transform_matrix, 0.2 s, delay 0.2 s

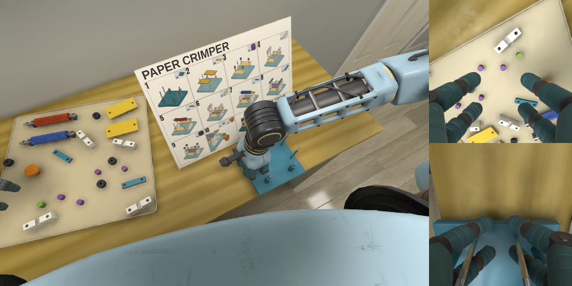R 300 -158 42, 0 0 -100, 97 24 0, 14, tips 19 -15 131, 19 15 131, -19 17 132, -19 -13 130. L 304 382 195, 0 0 -100, 47 88 0, 40, tips 19 28 131, 19 -28 131, -19 -28 131, -19 28 131. Base. Head -13 63. Camera 116 -21 601, 44 -9 -89, -22 -98 0
right matrix: -0.243 0.970 -0.002 0.300 0.970 0.243 -0.003 -0.158 -0.003 -0.003 -1.000 0.042; gripper: 0.014; thumb: 0.019 -0.015 0.131; index: 0.019 0.015 0.131; middle: -0.019 0.017 0.132; ring: -0.019 -0.013 0.130
left matrix: -0.884 0.468 0.001 0.304 0.468 0.884 0.000 0.382 -0.001 0.001 -1.000 0.195; gripper: 0.040; thumb: 0.019 0.028 0.131; index: 0.019 -0.028 0.131; middle: -0.019 -0.028 0.131; ring: -0.019 0.028 0.131
base: 0.000 0.000 0.000
head: -0.221 1.101

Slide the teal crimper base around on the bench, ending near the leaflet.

right matrix: -0.242 0.970 -0.001 0.279 0.970 0.242 -0.003 -0.077 -0.002 -0.002 -1.000 0.043; middle: -0.019 0.019 0.132; ring: -0.019 -0.020 0.132
left matrix: -0.884 0.468 0.002 0.303 0.468 0.884 -0.004 0.384 -0.003 -0.002 -1.000 0.194
